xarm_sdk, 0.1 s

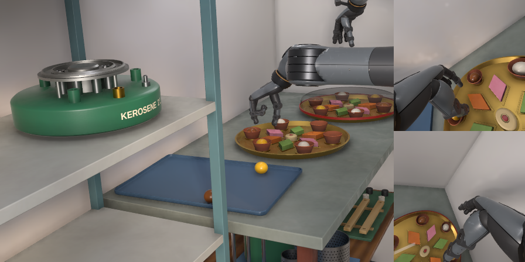R 657 -489 249, -1 1 -100, 77 -64 -2, 96, tips 17 -13 122, 29 106 123, 6 107 125, -18 107 121. L 672 31 82, 1 0 -100, -96 -28 -1, 27, tips 17 -16 123, 26 -77 125, 6 -44 75, -13 -40 66. Base. Camera -270 1459 568, 62 -73 -29, -77 -63 -7
right.set_servo_cartesian([657.3, -488.8, 248.6, -179.0, 0.1, 50.1])
right.set_gripper_position(850)
right.move_thumb(16.8, -12.7, 121.9)
right.move_index(29.1, 106.0, 123.5)
right.move_middle(5.6, 107.0, 124.6)
right.move_ring(-18.0, 106.8, 121.1)
left.set_servo_cartesian([671.6, 31.2, 81.6, -179.5, -0.1, -73.5])
left.set_gripper_position(243)
left.move_thumb(16.7, -16.4, 123.4)
left.move_index(26.3, -76.9, 125.2)
left.move_middle(5.6, -43.8, 74.9)
left.move_ring(-13.1, -40.3, 66.4)
base.move(0.0, 0.0, 0.0)

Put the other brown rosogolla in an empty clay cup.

right.set_servo_cartesian([657.0, -488.9, 248.5, -179.1, 0.1, 50.0])
left.set_servo_cartesian([655.9, 84.9, 81.4, -180.0, -0.1, -72.5])
left.set_gripper_position(245)
left.move_thumb(16.8, -16.1, 123.5)
left.move_index(26.0, -77.0, 125.2)
left.move_middle(5.6, -43.9, 75.0)
left.move_ring(-13.2, -40.4, 66.1)
